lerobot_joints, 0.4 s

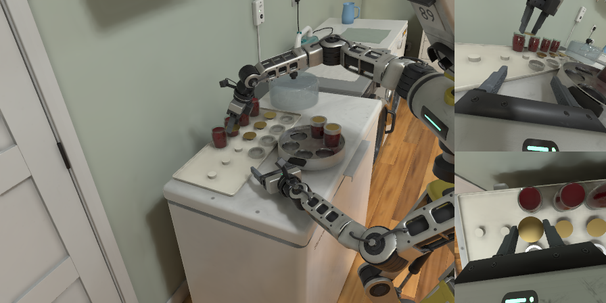R joints 104 57 -114 73 -94 63 42, 578 -450 958, 36 -16 -92, -41 -91 0, 51. L joints 48 -3 -78 65 -20 2 -115, 477 -261 897, 37 -93 -9, -93 -37 0, 90. Torso joints 403. Base. Camera 566 759 1619, 3 -84 -54, -99 3 -10
{"right_j1.pos": 104.4, "right_j2.pos": 57.5, "right_j3.pos": -114.2, "right_j4.pos": 73.2, "right_j5.pos": -94.4, "right_j6.pos": 63.1, "right_j7.pos": 42.5, "right_grip.pos": 46, "left_j1.pos": 47.6, "left_j2.pos": -3.3, "left_j3.pos": -77.7, "left_j4.pos": 65.1, "left_j5.pos": -19.7, "left_j6.pos": 2.4, "left_j7.pos": -114.8, "left_grip.pos": 81, "t1.pos": 403.0, "forward.pos": 0.0, "left.pos": 0.0, "turn_left.pos": 0.0}

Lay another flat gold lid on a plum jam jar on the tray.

{"right_j1.pos": 104.3, "right_j2.pos": 57.1, "right_j3.pos": -114.0, "right_j4.pos": 72.2, "right_j5.pos": -94.0, "right_j6.pos": 63.3, "right_j7.pos": 41.8, "right_grip.pos": 37, "left_j1.pos": 47.6, "left_j2.pos": -3.3, "left_j3.pos": -77.7, "left_j4.pos": 65.1, "left_j5.pos": -19.7, "left_j6.pos": 2.4, "left_j7.pos": -114.7, "left_grip.pos": 81, "t1.pos": 403.0, "forward.pos": 0.0, "left.pos": 0.0, "turn_left.pos": 0.0}
